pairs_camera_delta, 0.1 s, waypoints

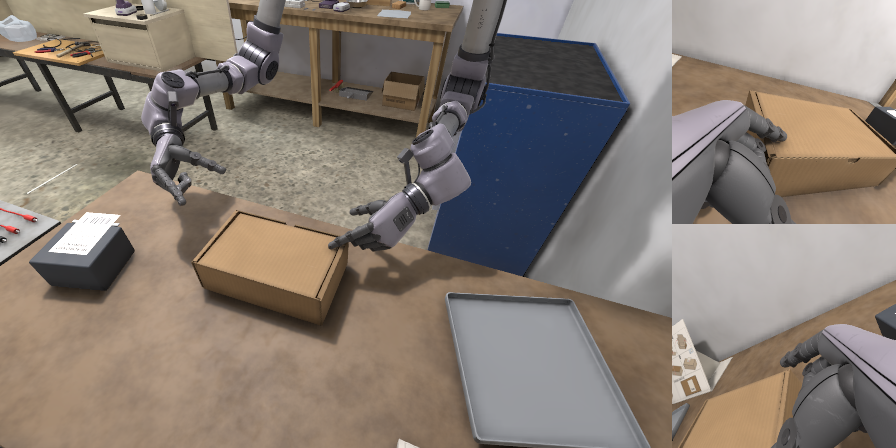R -270 -75 672, 83 56 -3, -47 65 -60, 70, tips 15 -12 123, 26 102 126, 5 44 74, -11 40 66, -27 38 59. L 21 11 692, -78 23 58, 33 -64 69, 71, tips 15 12 123, 26 -105 125, 5 -44 74, -11 -40 66, -27 -38 60. Base. Camera 561, 1 -73 -69

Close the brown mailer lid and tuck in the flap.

R: position x=+1 y=+0 z=-1 rotation rx=+0.3 ry=+0.1 rz=-0.2 grip=-1 thumb thumb_x=+0 thumb_y=+0 thumb_z=+0 index index_x=+0 index_y=+2 index_z=-1 middle middle_x=+0 middle_y=+0 middle_z=+0 ring ring_x=+0 ring_y=+0 ring_z=+0 little little_x=+0 little_y=+0 little_z=+0 | L: position x=+0 y=-7 z=-7 rotation rx=+0.4 ry=+0.2 rz=-0.1 grip=-1 thumb thumb_x=+0 thumb_y=+0 thumb_z=+0 index index_x=+0 index_y=-1 index_z=-1 middle middle_x=+0 middle_y=+0 middle_z=+0 ring ring_x=+0 ring_y=+0 ring_z=+0 little little_x=+0 little_y=+0 little_z=+0 | base forward=+0 left=+0 turn_left=+0.0
